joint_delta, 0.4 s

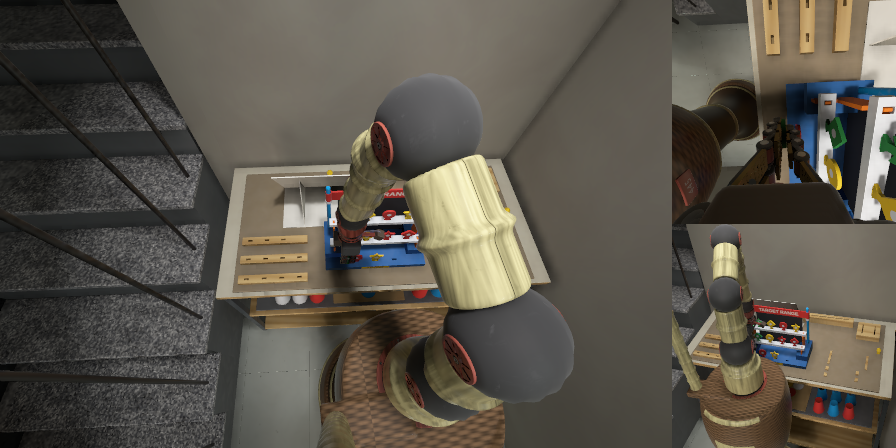R joints -14 7 48 111 3 14 -74, 400 95 141, 0 1 -100, 100 -9 0, 5. Torso joints 322. Base. Camera 41 184 1036, 48 -7 -88, -14 -99 0

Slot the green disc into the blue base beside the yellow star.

R656483496521471502372495 B500500500
